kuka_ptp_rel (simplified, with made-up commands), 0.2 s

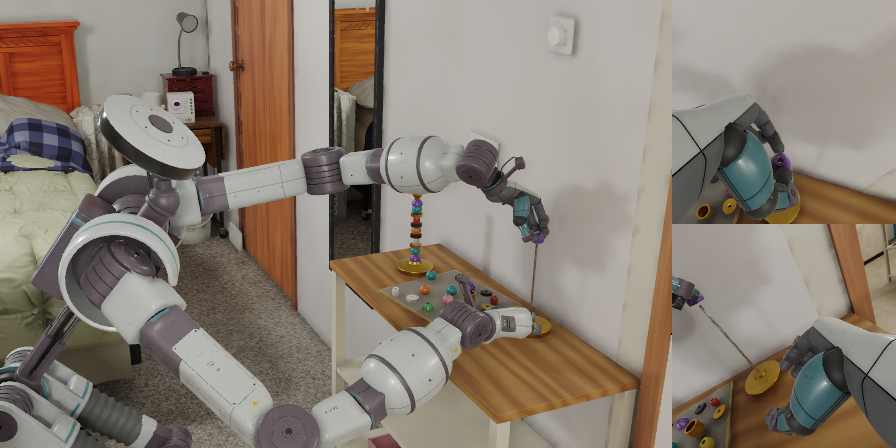R joints 87 38 -41 89 68 -43 61, 941 -106 900, 14 85 -50, 99 -16 -1, 59, tips 22 19 153, 30 98 155, 6 98 154. L joints 132 16 -81 61 57 -79 106, 1049 10 1054, 31 -40 -86, -65 -75 12, 12, tips 25 -35 134, 26 -79 135, 8 -55 85. Torso joints 288. Base. Camera 370 -1829 1787, 10 93 -34, 99 -10 0

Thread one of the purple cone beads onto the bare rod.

L: PTP_REL {A1 -0.24, A2 0.05, A3 -0.02, A4 0.13, A5 -0.19, A6 0.12, A7 0.14}
L: GRIP(8.8)
